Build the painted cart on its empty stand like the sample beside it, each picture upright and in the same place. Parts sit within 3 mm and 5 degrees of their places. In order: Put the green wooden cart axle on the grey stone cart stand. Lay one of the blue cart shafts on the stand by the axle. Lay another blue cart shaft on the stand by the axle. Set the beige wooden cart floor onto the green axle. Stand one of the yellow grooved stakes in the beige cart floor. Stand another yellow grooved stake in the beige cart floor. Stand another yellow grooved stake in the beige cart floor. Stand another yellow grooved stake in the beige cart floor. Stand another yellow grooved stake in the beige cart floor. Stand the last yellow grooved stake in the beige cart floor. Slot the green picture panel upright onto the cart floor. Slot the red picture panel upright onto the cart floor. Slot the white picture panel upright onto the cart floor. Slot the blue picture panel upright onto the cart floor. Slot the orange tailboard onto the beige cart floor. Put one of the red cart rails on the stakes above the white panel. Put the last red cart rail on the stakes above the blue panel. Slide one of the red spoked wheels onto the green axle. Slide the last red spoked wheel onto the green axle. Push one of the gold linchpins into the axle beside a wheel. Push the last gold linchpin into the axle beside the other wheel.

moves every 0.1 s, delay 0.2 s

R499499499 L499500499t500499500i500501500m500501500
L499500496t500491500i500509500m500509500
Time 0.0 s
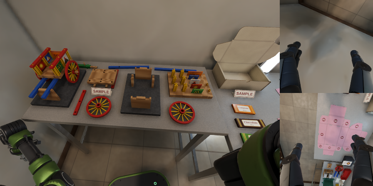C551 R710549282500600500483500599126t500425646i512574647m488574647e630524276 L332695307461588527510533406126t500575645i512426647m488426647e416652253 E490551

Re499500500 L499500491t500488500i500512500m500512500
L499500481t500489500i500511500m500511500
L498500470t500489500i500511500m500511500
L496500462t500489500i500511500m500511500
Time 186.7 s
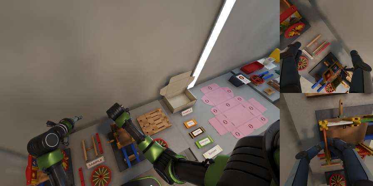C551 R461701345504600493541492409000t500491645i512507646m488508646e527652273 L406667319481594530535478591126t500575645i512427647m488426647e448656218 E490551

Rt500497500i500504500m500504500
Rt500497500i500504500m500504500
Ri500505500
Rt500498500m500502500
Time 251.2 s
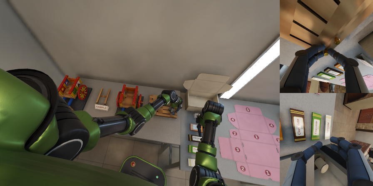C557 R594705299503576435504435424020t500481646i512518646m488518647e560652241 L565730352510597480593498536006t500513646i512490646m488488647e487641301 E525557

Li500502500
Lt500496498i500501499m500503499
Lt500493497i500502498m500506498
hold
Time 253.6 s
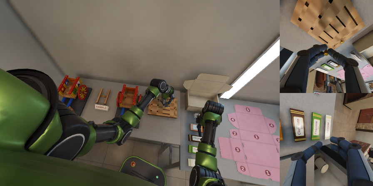C557 R594705299503576435504435424020t500481646i512518646m488518647e560652241 L541703360515597481587496550002t500511645i512495645m488489647e469651291 E525557

R500500499 L430465519501486499500
L430466519501486499500
L429467518501485499500
L428469518502485499500
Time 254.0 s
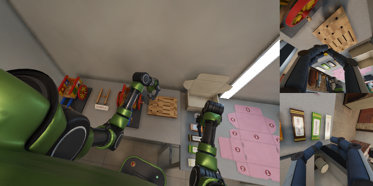C557 R594705299503576435504435424020t500481646i512518646m488518647e560652241 L520693367519597485578494562001t500511645i512496645m488489646e461653287 E525557

L427472517502486500500
L426478516503487502500
L424484515503488503500
L423493513503489505500
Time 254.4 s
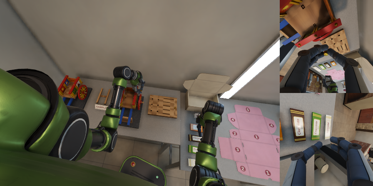C557 R594705299503576435504435424020t500481646i512518646m488518647e560652241 L495682374523597491566492575001t500511645i512496645m488489646e455654284 E525557

L424502511502489505500
L428516508501490505500
L434528505500490503500
L446539502498491501500
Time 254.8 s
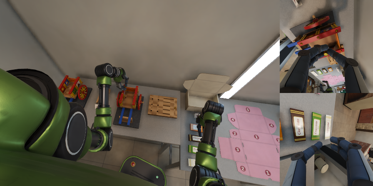C557 R594705299503576435504435424020t500481646i512518646m488518647e560652241 L468680379519598497555492583001t500511645i512496645m488489646e451654284 E525557

L459544499497493499500
L474543496497494497500
L485538495498495496500
L498528494499496497500
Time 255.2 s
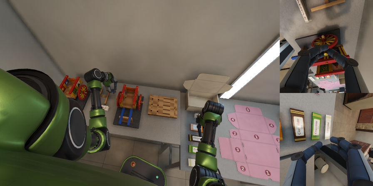C557 R594705299503576435504435424020t500481646i512518646m488518647e561652241 L450694380519598496546494589001t500511645i512496645m488489646e448654283 E525557

L507519495t500498500i500499501m500506498
L512512496t500499500i500498501m500505498
L511509497500500500500t500499500
L507507497
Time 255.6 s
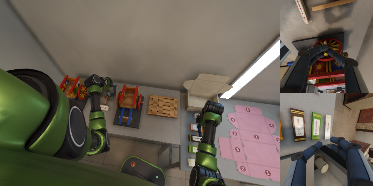C557 R594705299503576435504435424020t500481646i512518646m488518647e561652241 L449704378523597496542494591002t500511645i512496645m488489646e448654281 E525557

L503506498
L501505499
L500503499
L500501499
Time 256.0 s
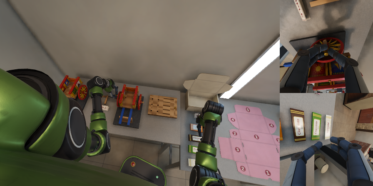C557 R594705299503576435504435424020t500481646i512518646m488518647e561652241 L451707378523597495542494591003t500512646i512495646m488489646e449654280 E525557

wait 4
L501499498
hold
hold
hold
